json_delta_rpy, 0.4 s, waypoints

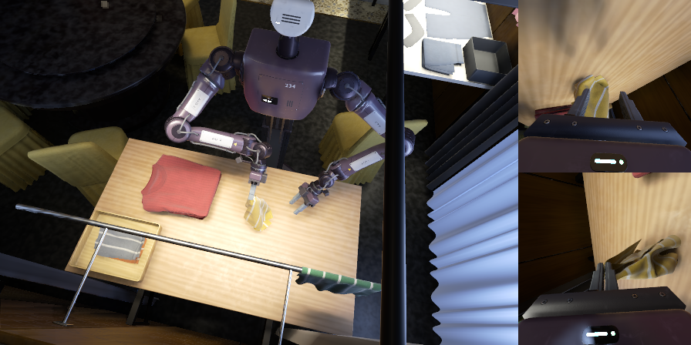R 422 -35 1062, 74 -5 -67, -67 0 -74, 3. L 365 167 907, 53 -53 -67, 84 42 34, 54. Base. Camera 905 52 2265, -45 -6 -89, -21 98 4

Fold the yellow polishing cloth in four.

{"right": {"position": {"x": 0.5, "y": -0.4, "z": 0.2}, "grip": 0.04}, "left": {"position": {"x": 0.2, "y": 0.9, "z": -0.7}}}
